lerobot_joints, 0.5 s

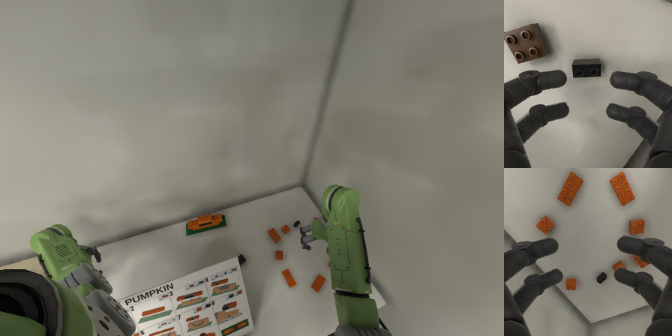R joints -3 -26 77 59 124 143 37, 461 -178 941, 0 0 -100, 0 100 0, 55, tips 18 -35 135, 18 35 135, -18 35 135, -18 -35 135. L joints 62 31 16 34 151 96 -51, 325 667 776, 0 0 -100, 76 65 0, 38, tips 19 27 130, 18 -27 131, -18 -27 130, -18 27 130. Torso joints 763. Base. Camera 115 12 1615, 72 9 -69, 13 -99 0
{"right_j1.pos": -2.7, "right_j2.pos": -25.6, "right_j3.pos": 76.6, "right_j4.pos": 59.5, "right_j5.pos": 123.9, "right_j6.pos": 142.9, "right_j7.pos": 36.6, "right_grip.pos": 43, "right_thumb_x.pos": 18.4, "right_thumb_y.pos": -35.2, "right_thumb_z.pos": 135.1, "right_index_x.pos": 18.4, "right_index_y.pos": 35.4, "right_index_z.pos": 135.3, "right_middle_x.pos": -18.4, "right_middle_y.pos": 35.4, "right_middle_z.pos": 135.3, "right_ring_x.pos": -18.4, "right_ring_y.pos": -35.4, "right_ring_z.pos": 135.3, "left_j1.pos": 62.5, "left_j2.pos": 31.0, "left_j3.pos": 15.5, "left_j4.pos": 33.9, "left_j5.pos": 150.7, "left_j6.pos": 96.3, "left_j7.pos": -51.0, "left_grip.pos": 30, "left_thumb_x.pos": 18.6, "left_thumb_y.pos": 27.1, "left_thumb_z.pos": 130.2, "left_index_x.pos": 18.4, "left_index_y.pos": -27.3, "left_index_z.pos": 130.6, "left_middle_x.pos": -18.4, "left_middle_y.pos": -26.9, "left_middle_z.pos": 130.4, "left_ring_x.pos": -18.4, "left_ring_y.pos": 27.3, "left_ring_z.pos": 130.3, "t1.pos": 762.9, "forward.pos": 0.0, "left.pos": 0.0, "turn_left.pos": 0.0}

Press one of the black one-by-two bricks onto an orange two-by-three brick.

{"right_j1.pos": -2.8, "right_j2.pos": -25.6, "right_j3.pos": 76.6, "right_j4.pos": 59.5, "right_j5.pos": 123.9, "right_j6.pos": 142.9, "right_j7.pos": 36.7, "right_grip.pos": 44, "right_thumb_x.pos": 18.4, "right_thumb_y.pos": -35.2, "right_thumb_z.pos": 135.0, "right_index_x.pos": 18.4, "right_index_y.pos": 36.2, "right_index_z.pos": 135.5, "right_middle_x.pos": -18.4, "right_middle_y.pos": 36.2, "right_middle_z.pos": 135.5, "right_ring_x.pos": -18.4, "right_ring_y.pos": -36.2, "right_ring_z.pos": 135.5, "left_j1.pos": 61.8, "left_j2.pos": 35.2, "left_j3.pos": 9.2, "left_j4.pos": 30.6, "left_j5.pos": 153.5, "left_j6.pos": 89.4, "left_j7.pos": -43.2, "left_grip.pos": 30, "left_thumb_x.pos": 18.6, "left_thumb_y.pos": 27.0, "left_thumb_z.pos": 130.2, "left_index_x.pos": 18.4, "left_index_y.pos": -27.2, "left_index_z.pos": 130.7, "left_middle_x.pos": -18.4, "left_middle_y.pos": -26.6, "left_middle_z.pos": 130.3, "left_ring_x.pos": -18.4, "left_ring_y.pos": 26.8, "left_ring_z.pos": 130.4, "t1.pos": 762.9, "forward.pos": -0.1, "left.pos": 0.1, "turn_left.pos": 0.0}
